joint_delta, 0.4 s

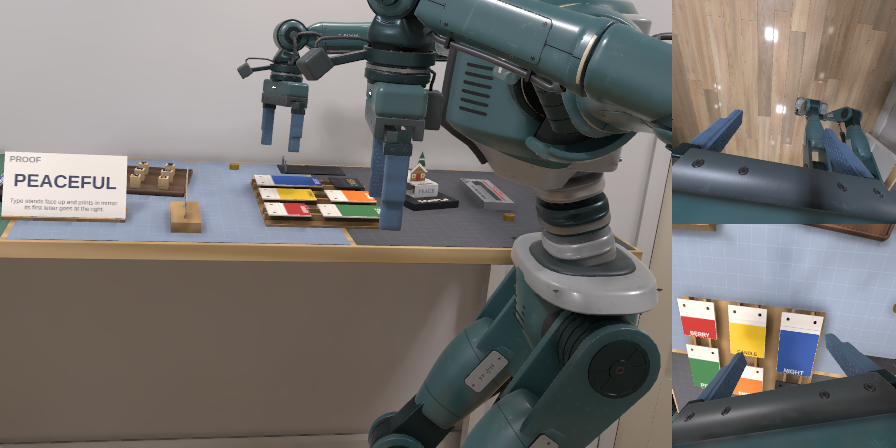R joints 57 87 -60 97 -86 84 -18, 391 -481 923, 3 12 -99, 46 -88 -9, 110. L joints 58 96 -38 133 -73 102 -140, 276 366 1044, 0 0 -100, 0 -100 0, 110. Torso joints 382. Base. Camera 379 1194 1264, -6 -96 -29, -100 4 8

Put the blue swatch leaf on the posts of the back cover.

R554446454475441532648500 L497503495502496492498500 T503 B500500500
